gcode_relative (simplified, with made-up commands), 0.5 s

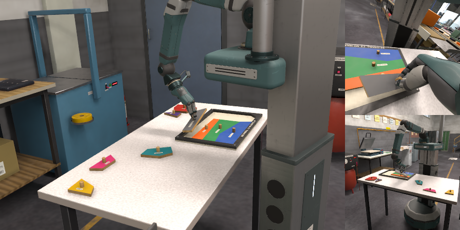R 406 -38 886, -8 -28 -96, -91 41 -5, 1, tips 16 37 124, 16 60 125, 6 45 63. Base. Camera -569 985 1369, 70 -64 -32, -69 -72 -5

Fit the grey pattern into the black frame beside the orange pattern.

G91 G1 X4.9 Y1.8 Z-18.6 A-0.3 B0.4 C-0.1 S0.3
